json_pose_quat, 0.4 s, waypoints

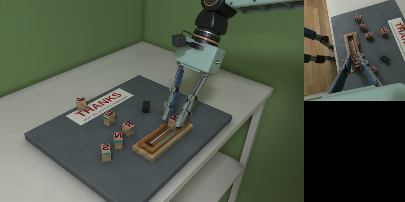R 585 -88 74, -12 44 -89, 94 33 3, 23. Camera 122 300 493, 70 -48 -54, -54 -84 6
{"arm": {"position": [0.585, -0.088, 0.074], "rotation": [0.182, -0.562, -0.794, -0.145], "gripper": 0.023}}

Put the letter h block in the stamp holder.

{"arm": {"position": [0.586, -0.089, 0.069], "rotation": [0.187, -0.565, -0.793, -0.135], "gripper": 0.000}}
